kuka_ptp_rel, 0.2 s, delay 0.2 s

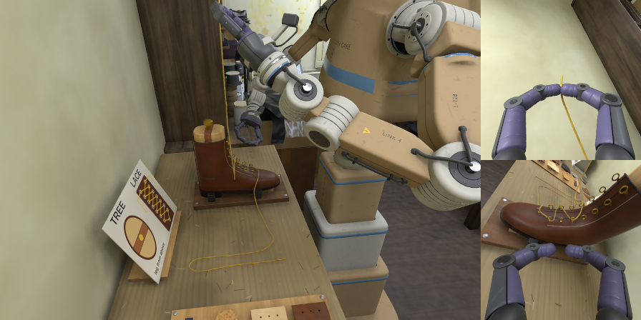R joints 28 46 -60 95 -28 9 91, 375 -110 150, 27 84 -47, 86 0 50, 12, tips 0 -15 131, 0 14 130. L joints 16 50 -19 125 12 12 128, 442 230 625, 55 -56 62, -48 -82 -31, 0, tips 0 7 131, 0 -6 132. Torso joints 667. Base. Camera 446 828 642, -4 -86 -51, -100 8 -5

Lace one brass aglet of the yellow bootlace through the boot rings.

R: GRIP(12.5)
L: PTP_REL {A1 -3.66, A2 1.12, A3 -3.22, A4 -5.30, A5 -1.56, A6 5.98, A7 -8.39}
